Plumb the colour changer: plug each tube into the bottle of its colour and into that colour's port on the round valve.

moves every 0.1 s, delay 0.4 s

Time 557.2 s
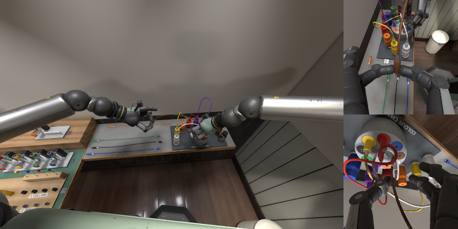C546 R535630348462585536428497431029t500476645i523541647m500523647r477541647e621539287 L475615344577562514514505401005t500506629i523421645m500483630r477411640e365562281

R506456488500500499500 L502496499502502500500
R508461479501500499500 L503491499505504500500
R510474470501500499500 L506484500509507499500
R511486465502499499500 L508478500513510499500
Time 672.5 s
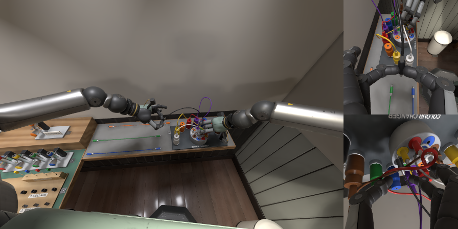C546 R554634356470584546405480476029t500476644i523555647m500522646r477546647e630548277 L488615348577563514511509401004t500512628i523422645m500491630r477413642e372556293

R504454488501494498500
R506458484502488496500 L500498499
R507471480504482494500 L502495499502502500500
R506485478505478493500 L504491500505504500500
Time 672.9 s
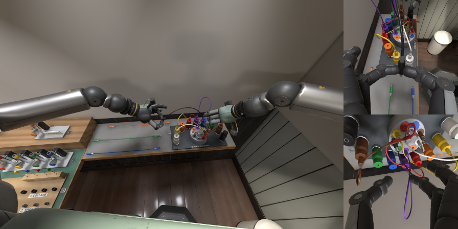C546 R555613354470583547405479476029t500476645i523554647m500523646r477546647e632538272 L488614348577563514511509401004t500512628i523422645m500491630r477413642e372556293

R506494478505477492500 L508485502509507499500
R505496480504479493500e506500486 L511478503513510499500
R504497484503483495500e504499489 L513472504517513498500
R502497489502489496500 L515467505520514498500
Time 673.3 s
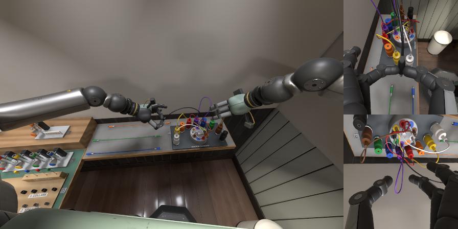C546 R557597349468583545408484464029t500476645i523554647m500523646r477546647e635534264 L488614349577563514511509401004t500512628i523422645m500491630r477413642e372556293

R501498494501494498500 L518463505523516498500
L519461505525517498500
R500500499500500500500 L519461505526517497500e507489509
L519459504527517497500e509488509
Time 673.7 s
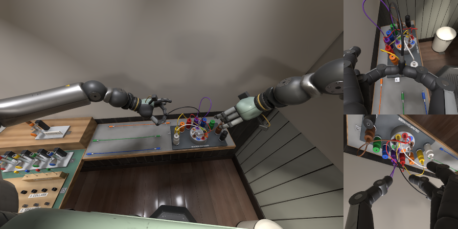C546 R560594339463584539425498434029t500476645i523554647m500523646r477546647e638534257 L493605350580558514497528404004t500512628i523422645m500491630r477413642e373554295

L518461502527516497500e509488508
L517463501527515497500e507489507
L516464501529514497500
L517463500531514496500
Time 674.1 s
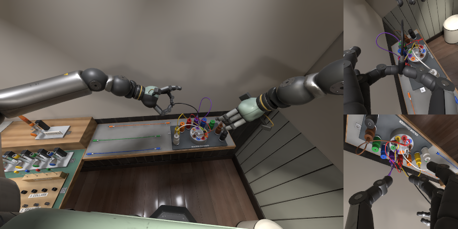C546 R560594338463585538429500430029t500476645i523554647m500523646r477546647e638535256 L501588353585550514476561424004t500512628i523422645m500491630r477413642e376549298

L518464500533515496500
L518463500536515496500
L518462500538514496500e510488507
L517462500539513495500e510486506
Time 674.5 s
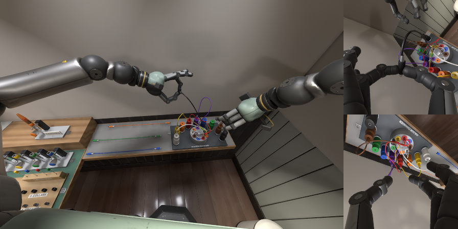C546 R560594338463585538428500430029t500476645i523554647m500523646r477546647e638535256 L509572355590541513466586463004t500512628i523422645m500491630r477413642e380544301

L517462500539511495500e511490507
L514464500537510495500e511493507
L511464499535508496500
L508465499532506496500
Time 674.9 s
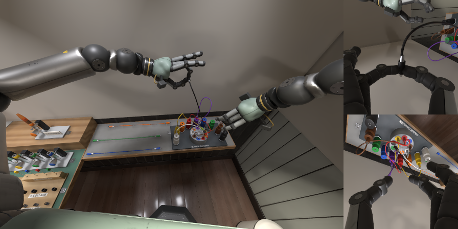C546 R560594338463585538428500430029t500476645i523554647m500523646r477546647e638534256 L517556355595530511469593519004t500512628i523422645m500491630r477413642e383540304

L506465499530505496500
L505465499528505496500
L503464499527503496500e506488501
L503464498526502496500e506486500
